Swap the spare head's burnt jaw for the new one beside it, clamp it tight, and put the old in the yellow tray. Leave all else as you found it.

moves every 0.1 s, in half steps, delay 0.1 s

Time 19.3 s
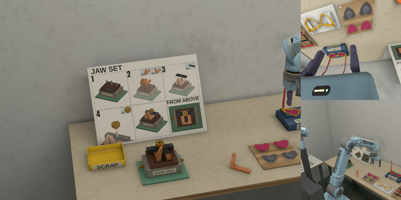C530 R609713607500600501402500479072e616632531

hold
B500505500
B500516500
B500531500
B500544500
B500551499
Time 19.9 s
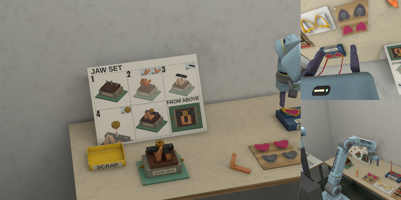C530 R598713605500600501402500479072e605632529

B500552499
B500547500
B500537500
B500523500
hold
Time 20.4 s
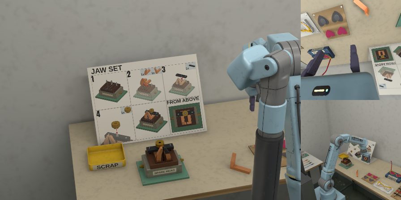C530 R576713600500600501402500479072e585632525

hold
hold
hold
hold
hold
R481502498500518500466
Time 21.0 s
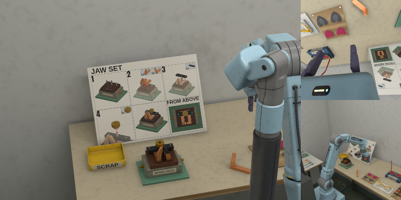C530 R576713600500600501402500479072e583632524

R460506497500538500500
R443508494500558500500
R439508494498574499500
R439508494498582499500
R441510495500586500500
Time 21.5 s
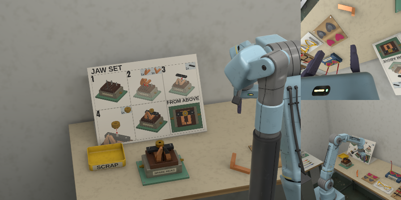C530 R563715599500600500404500529070e575633524

R448508494500588500500
R450508495500588500500
R452508495500586500500
R452506494500588500500
R454506494500588500500
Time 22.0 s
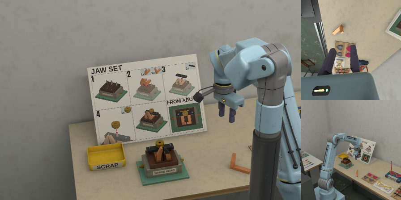C530 R550717598501600500449500586038e567635524

R453508496500588500500
R453508496500586500500
R454506494500586500500
R453506496500588500500
R452508495500588500500
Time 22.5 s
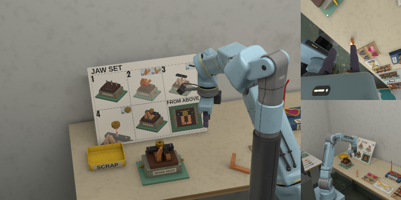C530 R536719596500600500538500593038e553638522

R452510495500588500500
R450508495500586500500
R447508496500586500500
R443510494500586500500
R440512492500582500500e428538480
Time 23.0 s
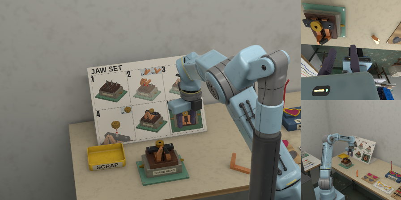C530 R523721595500600500591500542038e542643521

R439512494500576500500e409554474
R447514496500556500500e419554476
R464514497503536499500e444542483
R483508499503518499500e471522491
Re490508498
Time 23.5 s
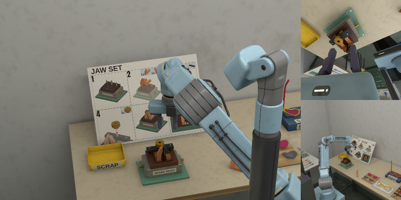C530 R509724593500600500598500483038e523655515

hold
hold
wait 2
R502500501
hold
R502500501
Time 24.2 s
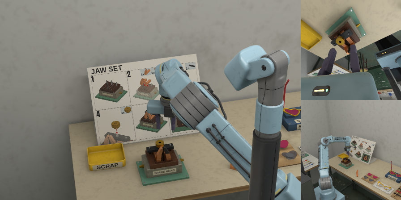C530 R508724593500600501598500480038e522656515

hold
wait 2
R493514497e486514498
R483530494497500501500e468532494
R475546493e453548492
R475552493e450556490
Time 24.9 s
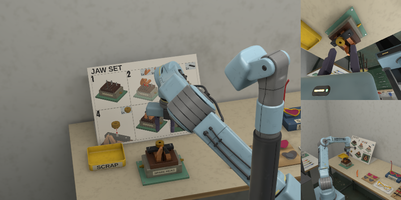C530 R507728593500600500598500480038e519659514

R481550493e456554491
R488542497e466544493
R493530501e475534497
R493518501e483526499
R496508500
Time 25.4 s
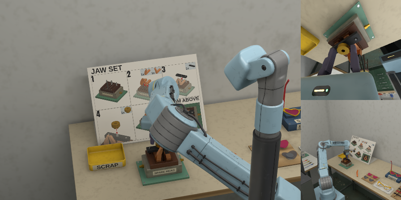C530 R502740592500600499598500480038e507674513

hold
R500500500
hold
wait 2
R500500500500500500462
hold
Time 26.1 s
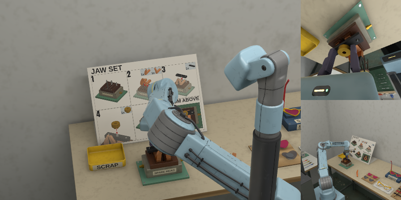C530 R502740592500600499598500480038e507674513

hold
hold
hold
hold
R502500501500484500500
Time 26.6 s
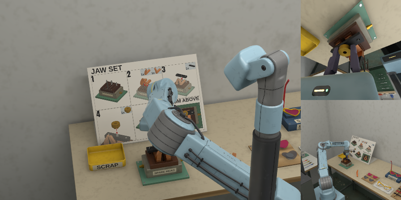C530 R501740592500600499598500481027e507674513

R502500505500456500500
R502500510500426500500
R499500511502402501500
R497500512501392503500
R495500511499390502500
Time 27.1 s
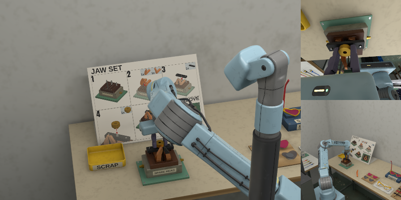C530 R501740594500600500591500541027e512669516

R493500510499388502500
R490500508499388502500
R489500506499390502500
R488500503498390504500
R487500500498388504500
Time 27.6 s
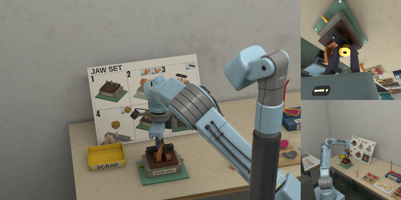C530 R498740596500600500499500600027e523660524

R488500497499390502500
R489500495499390502500
R491500491499390502500e524486515
R492500490499388502500e525486513
R494500489499388502500e529486513
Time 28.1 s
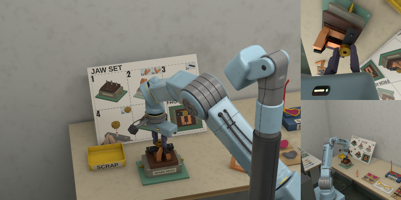C530 R495740594500600500412500548027e530656529

R497500488499390502500e529486513
R500500487499390502500
R502500486499390502500
R506500487498390504500
R508500488498390504500
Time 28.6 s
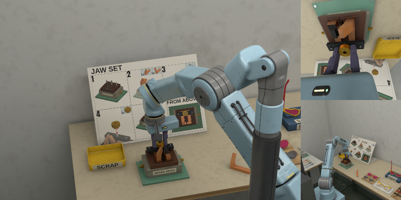C530 R495740591500600500410500457027e537653532

R509500489499390502500
R513500491499392502500
R514500493498390504500
R515500496498390504500
R516500499497390501500
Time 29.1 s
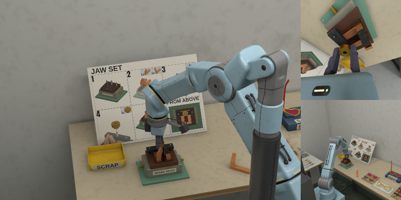C530 R498740589500600500493500400027e546650536

R514500502497392501500
R514500504497392501500
R513500506499392502500
R512500508499394502500
R508500510497396501500e521508521
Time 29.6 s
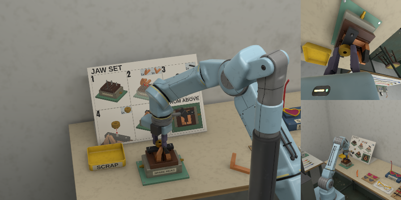C530 R501740591500600500588500452027e557651544

R506500511497394501500
R504500511499400502500
R502500510499414502500
R501500507499436502500
R503500503499468502500
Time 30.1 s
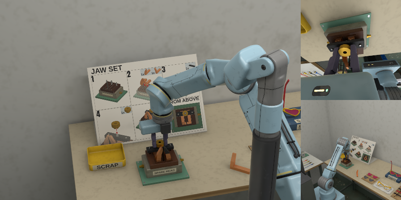C530 R501740594500600500595500530027e560654549

hold
hold
R500500500500500500500
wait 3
R502500501500502500511
hold
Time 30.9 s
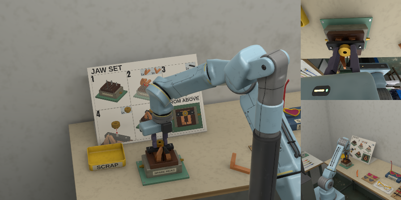C530 R501740594500600500592500538027e561655550

R502500501500500500500
hold
hold
R503500497500520500500
R510500493498552499500
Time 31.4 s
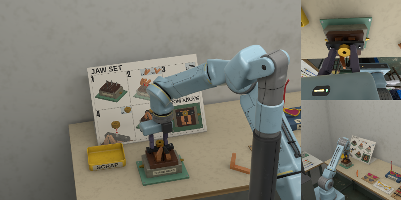C530 R501740594500600500592500538038e561655550

R509500489498578499500
R504500486500594500500
R499498482501602498500
R494498484501606498500
R491500485501606498500
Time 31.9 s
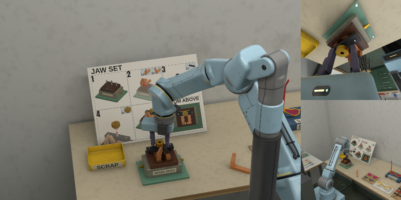C530 R503740591500600499594500467038e558651545

R488500488500606500500
R484500491500608500500
R483500494501610498500
R481500498499610497500
R482500501499612497500
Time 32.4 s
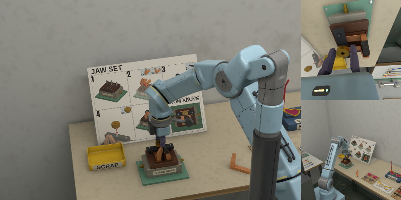C530 R499740588499600500519500402038e550649538

R483500503501614498500
R483500508501614498500
R485500513499616497500
R488502517498614499500e461516484
R493500516500614500500
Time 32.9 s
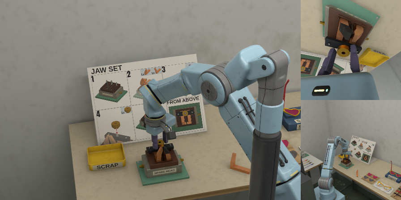C530 R494740590500600499416499446038e538653532

R496500518501614498500
R501502518499616497500
R503500517499616497500
R508500517498614499500
R510500516500614500500
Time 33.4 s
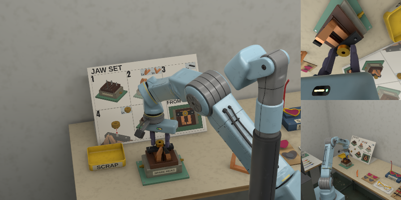C530 R494740595500600499414500551038e530657529

R517502512501614498500
R516500507499614497500
R517500506498614499500
R519500502500616500500
R520500496501614498500e465518471
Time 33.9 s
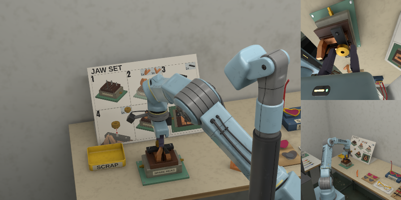C530 R499740597499600499505501600038e523661525

R518500490499616497500
R511500490499612497500
R508500488500598500500
R501502487500578500500
R500500491500544500500
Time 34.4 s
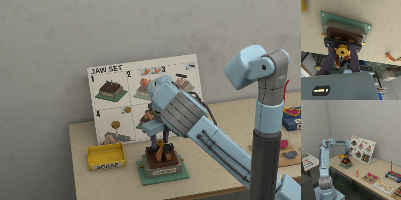C530 R502740595500600499583501555038e515666519

R499500497501514498500
hold
hold
hold
hold
hold
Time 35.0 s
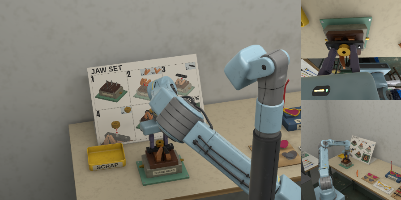C530 R502740594500600500592500538038e513667517

R498500499
hold
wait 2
R500500500500500500462
hold
hold
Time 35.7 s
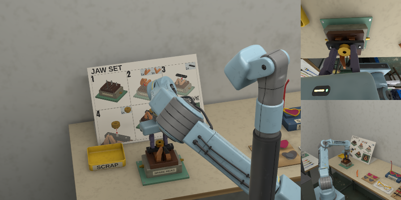C530 R501740594500600500592500538031e513667517

hold
hold
hold
R501500503500484500500
R498500505502454501500
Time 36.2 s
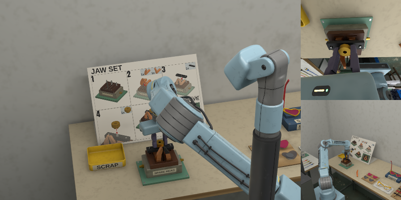C530 R501740594500600500592500540027e513667516

R496500509502422501500
R493502510501400503500
R490502508501388503500
R488500508499384502500
R488500503499384502500
